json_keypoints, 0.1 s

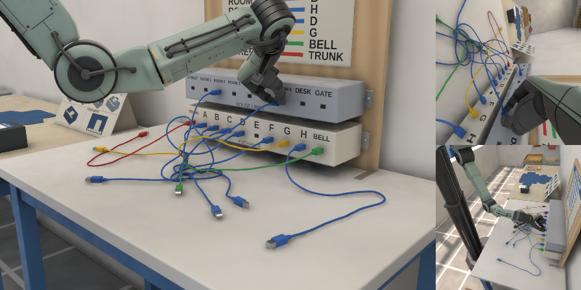R 594 -402 178, 62 -33 -71, 44 90 -4, 0, tips 20 43 148, 23 71 151, 8 54 76, -14 52 68. Base. Camera -422 -690 366, 88 38 -27, 39 -92 -2
{"arm": {"points": [519.8, -362.0, 264.1, 589.4, -410.9, 178.8, 598.3, -392.6, 178.0], "thumb": [19.7, 43.1, 148.0], "index": [22.5, 71.1, 150.6], "middle": [8.2, 54.0, 76.0], "ring": [-13.6, 51.6, 67.8]}, "base": [0.0, 0.0, 0.000]}

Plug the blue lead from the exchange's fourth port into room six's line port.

{"arm": {"points": [526.5, -365.1, 262.6, 597.0, -413.7, 177.8, 605.5, -395.6, 176.9], "thumb": [23.7, 80.1, 131.0], "index": [29.5, 32.1, 130.6], "middle": [8.1, 53.2, 76.3], "ring": [-13.5, 50.8, 68.2]}, "base": [0.2, 0.0, 0.000]}
